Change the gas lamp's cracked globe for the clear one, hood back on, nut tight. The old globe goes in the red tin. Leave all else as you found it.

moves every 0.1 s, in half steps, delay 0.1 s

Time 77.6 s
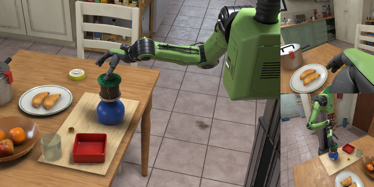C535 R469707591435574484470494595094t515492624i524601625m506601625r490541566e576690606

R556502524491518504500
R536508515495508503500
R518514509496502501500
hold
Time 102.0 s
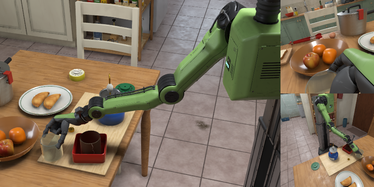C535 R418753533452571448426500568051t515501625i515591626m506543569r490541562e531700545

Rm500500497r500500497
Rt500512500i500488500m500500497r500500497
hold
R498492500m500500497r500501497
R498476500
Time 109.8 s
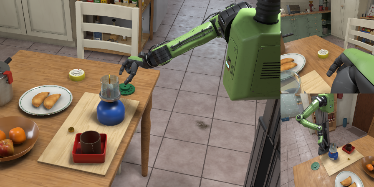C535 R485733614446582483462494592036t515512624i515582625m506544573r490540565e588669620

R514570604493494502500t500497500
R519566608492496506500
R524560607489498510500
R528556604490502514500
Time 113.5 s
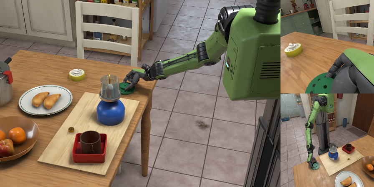C535 R485765654431571483476500597026t515518624i515574625m506544564r490542556e576691605

R478420470501504496500t502517497m500501499r500501500
R469414451501510494500
R468410437501514496500
R472408427500518498500
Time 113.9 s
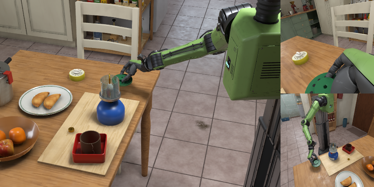C535 R480748647433573487481500598026t515518624i515574625m506545563r490543556e582681613

R481406425502518499500
R488406423504518499500
R499406421504516501500
R505406421503514503500
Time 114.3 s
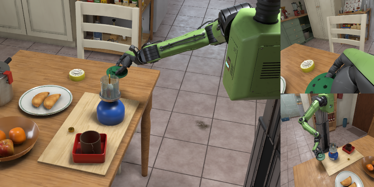C535 R477728631432573498494498600026t515518624i515574625m506545563r490543556e582675617

R514414419503510503500
R520424418501506504500
R523440423497502503500
R521456431495502503500
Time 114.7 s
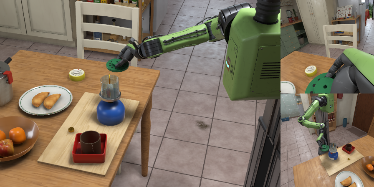C535 R480710614430572504501496600026t515518624i515574625m506545563r490543556e580674618

R515472448493500502500
R510484465
R506492485
R501498494
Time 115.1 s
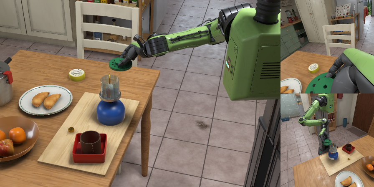C535 R483705605429571501502500600026t515518624i515574625m506545563r490543556e580677616

hold
hold
R488500489500492502500
R477500478500484502500
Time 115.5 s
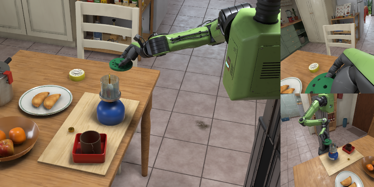C535 R483705604429571501501500600026t515518624i515574625m506545563r490543556e580677615

R466502469500480500500
R461504464500478500500
R459508463500478500500
R465512467500480500500
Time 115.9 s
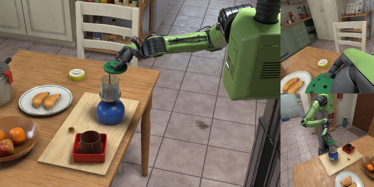C535 R476705597430570490486500599026t515518624i515574625m506545563r490543556e578686609

R479518478500484500500
R492522492500488500500
R500520498500492500500
R502516500500494500500
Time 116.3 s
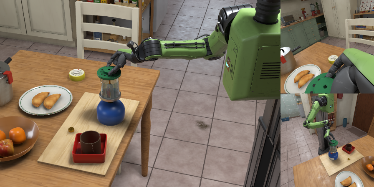C535 R472709593431571482475500597026t515518624i515574625m506545563r490543556e578689607

R500510500
hold
hold
hold
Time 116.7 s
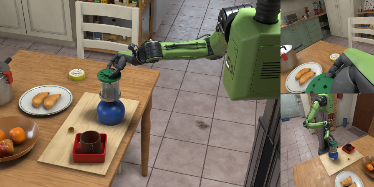C535 R472711593432571481473500596026t515518624i515574625m506545563r490543556e579689607

R502512500500496500500
R501524502500492500500
R501526502500490500500
R502520500500492502500
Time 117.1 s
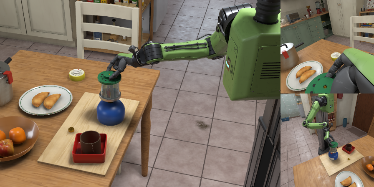C535 R472715593433571478468500595026t515518624i515574625m506545563r490543556e581688607

R502512500
R500504500
R500500500500500500500
hold
Rt501513498i501488498
Rt500505500i500496500
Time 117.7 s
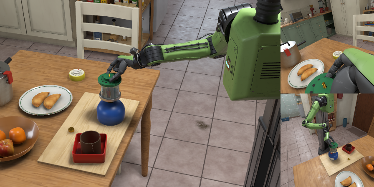C535 R472717593433570476467500594028t516517625i515576625m506545563r490543556e582688608

Rt500499500i500501500
Rt500498500i500502500
Rt500497500i500503500
Rt500496500i500504500
Rt499493500i500509500m500499505r500498504
Ri500510500m500499506r500499505
Ri500505500m500501507r500499505
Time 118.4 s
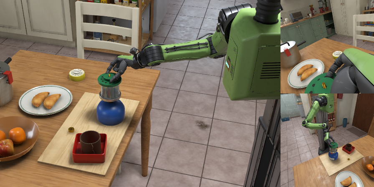C535 R472717593433570476467500594038t516510625i515584625m506544566r490542559e582688608

Rm500500506r500499505
R500498498t499495500i500502500m500500505r500499505
R508484502500506500500t499485499i500511500m500499504r500499504
R517468504500512500500t500482499i500515500
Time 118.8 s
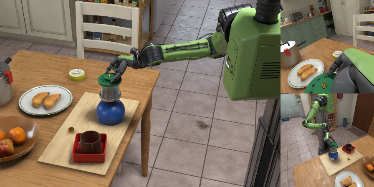C535 R473715594432570477468500595047t515504625i515589626m506544573r490541565e582687608

R527454507500518500500t500488500
R531448508500524500500
R525456506500522498500
R516470502500514498500
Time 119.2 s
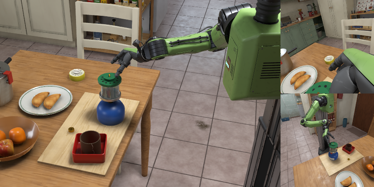C535 R478706595430570488483500599065t515492624i515601625m506543574r490540566e580682612

R506486499500506500500
R502494500500502500500
hold
R500500500
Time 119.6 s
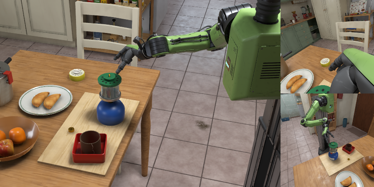C535 R479704596430570490486500599065t515492624i515601625m506543574r490540566e580682612

hold
Ri501501500m500500504
Rt500498500i504503500m499504522
Rt500497499i507504499m499525542
Rt500496499i507504499m500549544
Ri505504499m501557528
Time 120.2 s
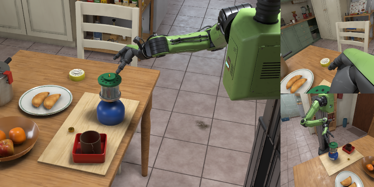C535 R479704596430570490486500599073t515490624i520602625m505555607r490540566e580682612

Rm501537509
Rm501520501
hold
R496500499t500503501i500496501m500495500
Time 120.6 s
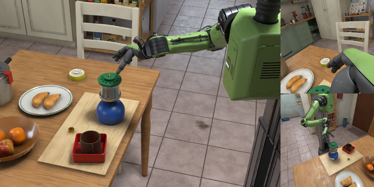C535 R479704596430570490486500599096t515488623i524606624m506604626r490540566e580682612

R484500496502496499500t500512501i500488501m500489499
R469502491502490499500t500515502i500488501m500489500
R448506485507484498500t500513500i500489500m500488500
R431508479510478494500t500510500i500489500m500488501
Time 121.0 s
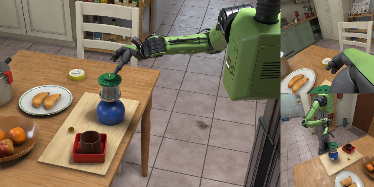C535 R475704594431571488481498598078t515501625i524594626m506595625r490540566e576688607

R418514474515472489500t500510500i500489500m500488500
R411520470518468486500t500512500i500489500m500488500
R411532470521466482500t500510500i500489500m500489500
R413546469522466479500t500509500i500495500m500495500
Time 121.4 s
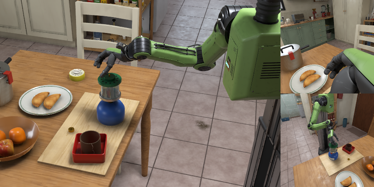C535 R457708588441579483460490591051t515513625i524580626m506579626r490540566e561700591

R420562466523464473500t500502500i500495500m500496500
R427576462524460469500t500503500
R436590460526456467500t500502499i500497499m500497499
R444598458527454465500t501509498i500494499m500495498r500500498
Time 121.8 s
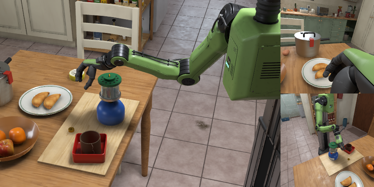C535 R441723580464592484434487574040t515519625i524574626m506574626r490540566e545703574

R453606458527452465500t500501500i500499500m500499500r500500501
R461608458525452467500m500501500r500500501
R472600462521456474500m500502501
R482584471517464481500i500501500
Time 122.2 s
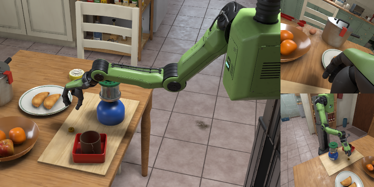C535 R432746571492599493411496544036t515521624i524572625m506572625r490540566e531698561

R494562484511476488500
R498540491506486493500
R500520498
hold
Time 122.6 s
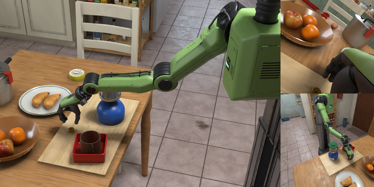C535 R431758568501600500404501529037t515521625i524573625m506573625r490540566e526695558

hold
hold
R502516500
R502532500500498500500
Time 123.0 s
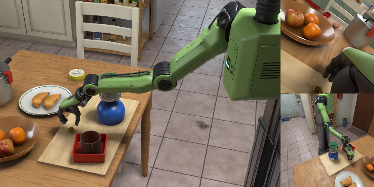C535 R431759568500600500404500529037t515521625i524573625m506573625r490540566e526695558

R500538500
R500534500500498500500
R502528499
R502520500500498502500
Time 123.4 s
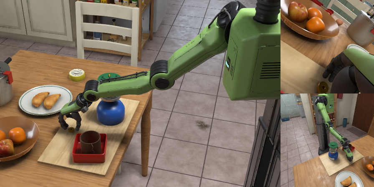C535 R431766568501600500404501528037t515521625i524573625m506573625r490540566e523692557

R500510500
hold
R500500500
Rt500505500i500496500m500496500
Rt500506500i500490500m500495500
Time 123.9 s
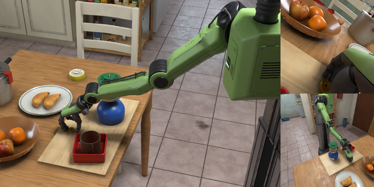C535 R431768568500600500404500527037t515521625i524573625m506573625r490540566e523692557

Rt500506500i500495500m500495500
Rt500505500i500495500m500495500
Rt500505500i500497500m500495500
Rt500503499i500498499m500499499
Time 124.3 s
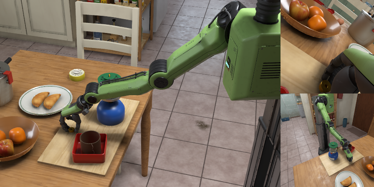C535 R431768568500600500404500527023t515527625i524565626m506566625r490540566e523692557

Rt501507498i499496499m500497499r500500498
Rt501512496i499493498m500496498r500500497
Rt501513496i499492498m500494498
Ri499492498r500500497
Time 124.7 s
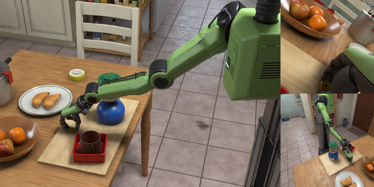C535 R431768568500600500404500527019t515530624i524564625m506564625r490541564e523692557

Rr500500497
hold
Rr500500497
R500498500
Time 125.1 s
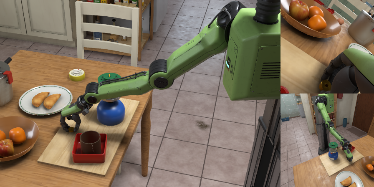C535 R431768568500600500404500527018t515530624i524564625m506564625r490541561e523692557

R500488500500500500500
R502476500500502500500r500501497
R507460498
R518448494500502502500
